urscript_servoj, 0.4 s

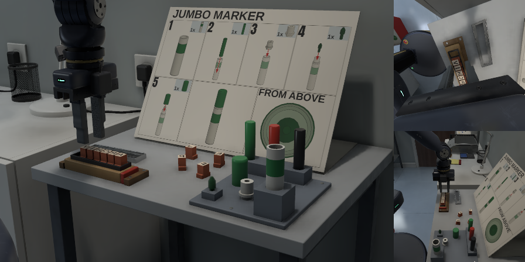R joints -38 35 97 0 48 -75, 385 256 68, 0 0 -100, 92 40 0, 30. Torso joints 471. Base. Camera 58 -608 345, 51 81 -29, 84 -54 -2
servoj([-0.6659, 0.6161, 1.6962, 0.0013, 0.8323, -1.3175])
rq_move(186)
set_torso([0.471])
set_base([0.000, 0.000, 0.0000])

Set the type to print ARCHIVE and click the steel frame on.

servoj([-0.4702, 0.6877, 1.5431, 0.0007, 0.9151, -1.5713])
set_base([0.000, 0.000, 0.0001])
